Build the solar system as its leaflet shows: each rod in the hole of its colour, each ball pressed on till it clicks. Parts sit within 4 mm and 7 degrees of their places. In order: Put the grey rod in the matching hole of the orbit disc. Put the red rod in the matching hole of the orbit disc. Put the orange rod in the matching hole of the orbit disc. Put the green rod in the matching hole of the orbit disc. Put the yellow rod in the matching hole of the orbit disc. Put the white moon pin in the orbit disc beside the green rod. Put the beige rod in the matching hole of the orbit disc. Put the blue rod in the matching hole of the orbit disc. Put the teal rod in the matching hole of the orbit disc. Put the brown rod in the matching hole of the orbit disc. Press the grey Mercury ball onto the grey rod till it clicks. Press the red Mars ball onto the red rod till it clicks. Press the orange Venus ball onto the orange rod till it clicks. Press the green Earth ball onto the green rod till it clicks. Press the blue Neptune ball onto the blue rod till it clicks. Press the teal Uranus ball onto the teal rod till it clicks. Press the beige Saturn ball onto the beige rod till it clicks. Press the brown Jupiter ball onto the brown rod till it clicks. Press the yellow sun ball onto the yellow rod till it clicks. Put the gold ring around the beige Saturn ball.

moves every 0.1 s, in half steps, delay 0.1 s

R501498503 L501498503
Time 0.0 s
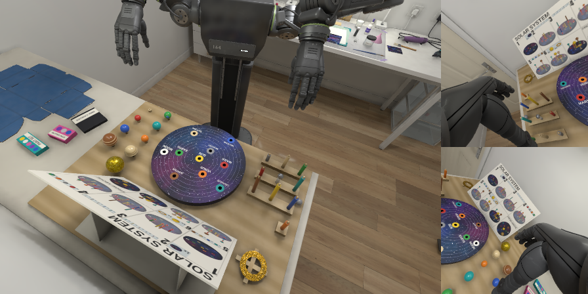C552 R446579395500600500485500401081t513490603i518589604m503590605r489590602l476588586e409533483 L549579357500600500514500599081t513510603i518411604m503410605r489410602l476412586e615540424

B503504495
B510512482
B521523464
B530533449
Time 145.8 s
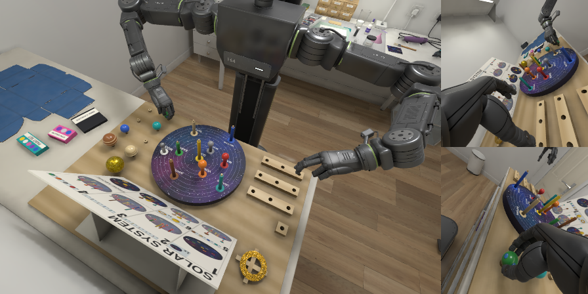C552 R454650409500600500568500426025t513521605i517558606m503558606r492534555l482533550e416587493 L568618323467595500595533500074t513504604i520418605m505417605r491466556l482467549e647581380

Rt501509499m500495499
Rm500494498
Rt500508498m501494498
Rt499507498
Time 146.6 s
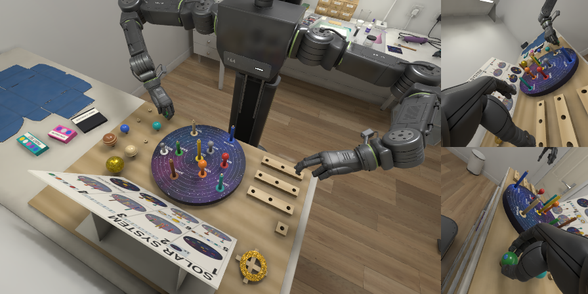C552 R454650409500600500568500426023t513521605i518556606m504556606r492534555l482533550e416586493 L568618323467595500595533499074t513504604i520418605m505417605r491466556l482467549e647581380

R504436493
R508418480497504501500
R521422448498510499500
R531438415500518500500
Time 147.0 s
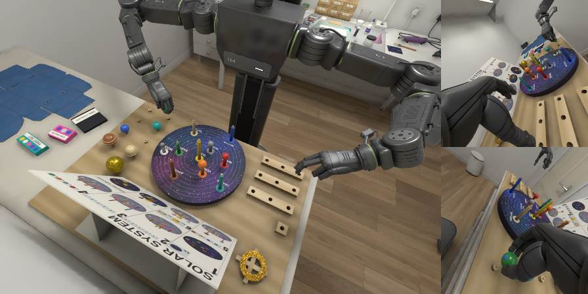C552 R454641407500600500567500426023t513521605i518556606m504556606r492534555l482533550e416585493 L568618323467595500595533499074t513504604i520418605m505417605r491466556l482467549e647581380

R539456392500522500500e481508377
R544464381499524502500e487506365
R545468379497524501500
R546470382497524501500
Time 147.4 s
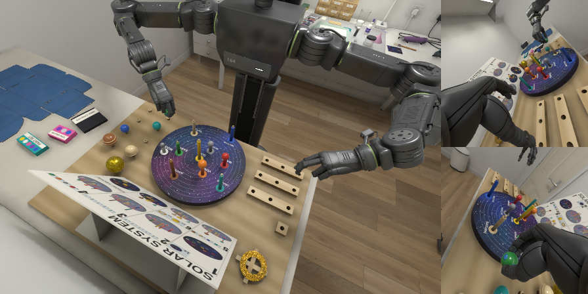C552 R460632390500600501558500419023t513521605i518556606m504556606r492534555l482533550e413586475 L568618323468595500595532500074t513504604i520418605m505417605r491466556l482467549e647582380

R546470382497524501500
R543474387497524501500
R537490409497520501500
R524506436497514501500
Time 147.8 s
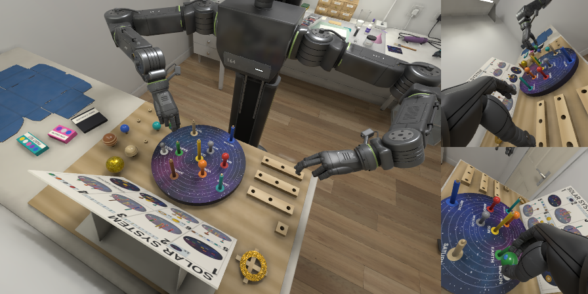C552 R468626369500600501546501411023t513521605i518556606m504556606r492534555l482533550e415586451 L568618323467595500595533500074t513504604i520418605m505417605r491466556l482467549e647582380

R513512466497508501500
hold
hold
hold
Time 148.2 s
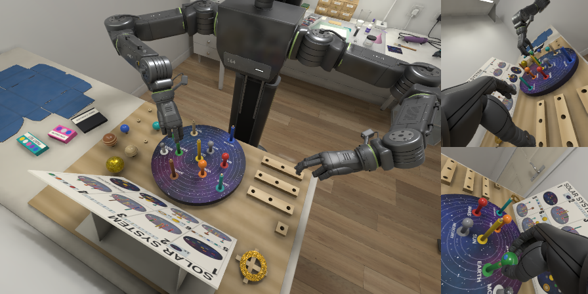C552 R472627361499600500540500408023t513521605i518556606m504556606r492534555l482533550e418587443 L568618323467595500595533500074t513504604i520418605m505417605r491466556l482467549e647582380

hold
hold
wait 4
R500506504
R500512504
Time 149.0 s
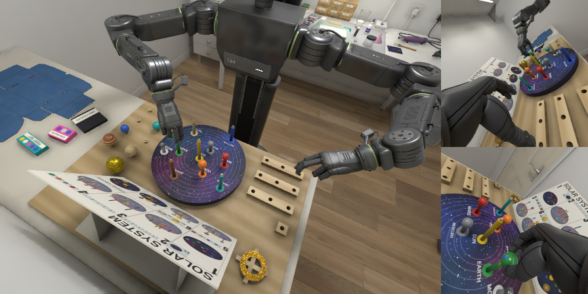C552 R471628361499600500540500408023t513521605i518556606m504556606r492534555l482533550e418588443 L568618323467595500595533500074t513504604i520418605m505417605r491466556l482467549e647582380

R500516504
R501514503
R501512503
R499510502
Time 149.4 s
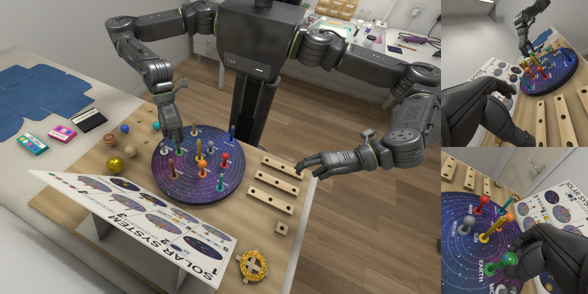C552 R472630361499600500540500408023t513521605i518556606m504556606r492534555l482533550e418589443 L568618323467595500595533500074t513504604i520418605m505417605r491466556l482467549e647582380

hold
R498504504
hold
hold
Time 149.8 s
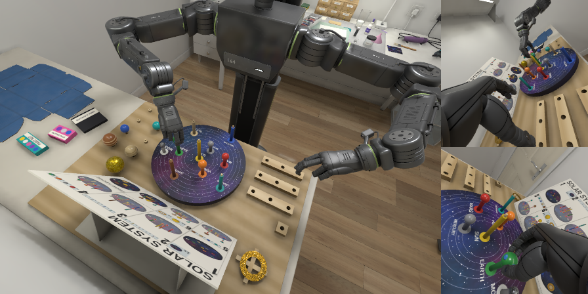C552 R472632361499600500540500408023t513521605i518556606m504556606r492534555l482533550e418589443 L568618323467595500595533500074t513504604i520418605m505417605r491466556l482467549e647582380

hold
Ri502497499m501497499
Rt501516496i501492498m501493498r500500498l500501498
Rt502524492i500489496m501489495l501500498
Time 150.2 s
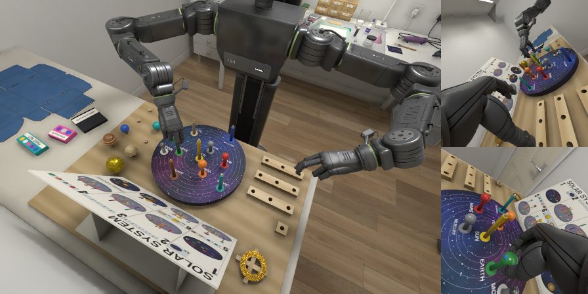C552 R472632361499600500540500408023t513521605i518556606m504556606r492534555l482533550e418589443 L568618323467595500595533500074t513504604i520418605m505417605r491466556l482467549e647582380

Rr500500497l501500498
Ri499489497m500488495l501500498
R501506503i499490497r500500498l500500498
R501512503r500500498l500500498
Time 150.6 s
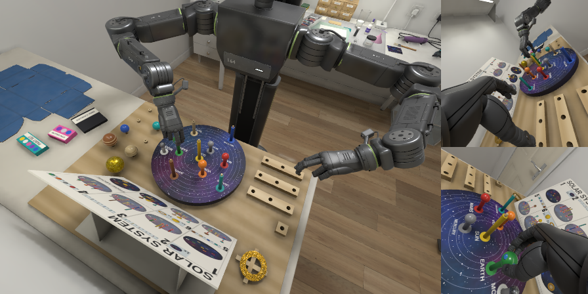C552 R472632361499600500540500408021t513522605i520554605m506556605r492534553l483533548e418589443 L568618323467595500595533500074t513504604i520418605m505417605r491466556l482467549e647582380

R499518502t502524492i498489497m499487495r500500498l500500498
R499522502t503527490i498488496m499486494r500500498
R499522502t503530488i498486495m499485493r500500498l500500498
Rt504531487m499484493r500500498l500501498
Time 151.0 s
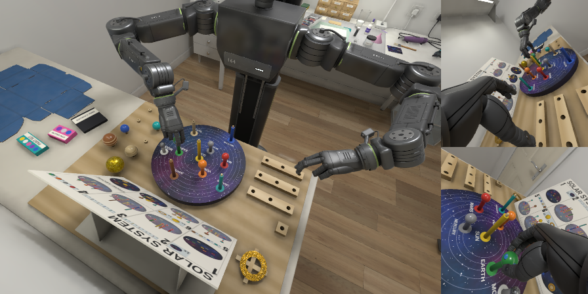C552 R472633361499600499540499408020t513522605i520554605m505556605r492534550l483533545e418590443 L569618323467594500594533499074t513504604i520418605m505417605r491466556l482467549e647582380

Rt503531487m500485494r500501498
hold
R496518503
R496516503 L497498501
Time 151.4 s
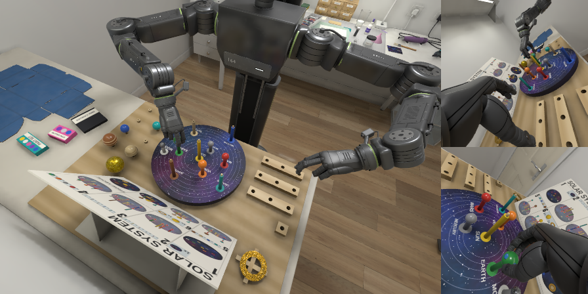C552 R472633361499600499540499408020t514522604i521554605m506556605r492534548l482534543e419590443 L568618323467594500594533499074t513504604i520418605m505417605r491466556l482467549e647582380

R496508503r499501499l500501500
R496500503
R498498504
hold
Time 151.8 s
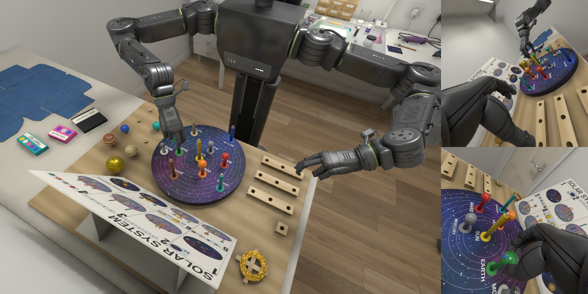C552 R472632361499600499540500408020t514522604i521554605m506556605r491535547l482535543e418590443 L568618323467595500595533500074t513504604i520418605m505417605r491466556l482467549e647582380

hold
hold
Rt501516495i498493498m499492497
Rt501500500i500499500m500499500
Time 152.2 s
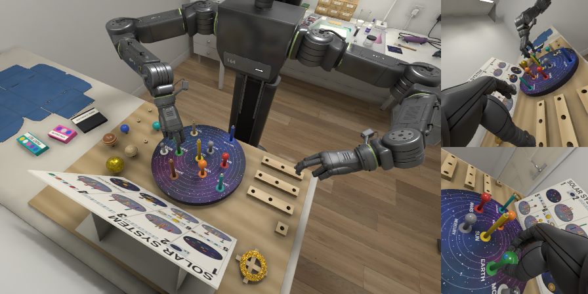C552 R472632361499600500540500408020t514522604i521554605m506556605r491535547l482535543e418590443 L568618323467595500595533500074t513504604i520418605m505417605r491466556l482467549e647582380

Rt500499500i500501500m500501500
Rt500499500i500502500m500502500
Rt500499500i500502500m500503500
R499500502t500498500i500503500m500503500
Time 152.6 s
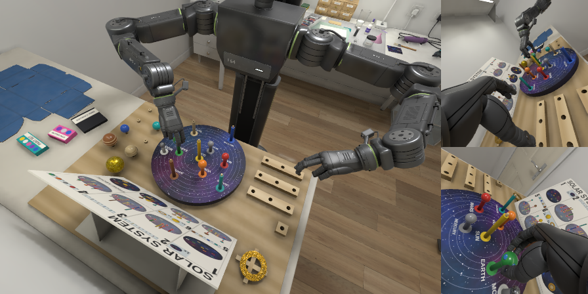C552 R472632361499600500540500408024t514520605i521555605m506558605r491535547l482535543e418590443 L568618323467595500595533500074t513504604i520418605m505417605r491466556l482467549e647582380

Rt499492500i500509500m500508500r500500502l500500501
Ri499509500r500499503l500498504
Rt499495500r500498504l500499503
Rr500499505
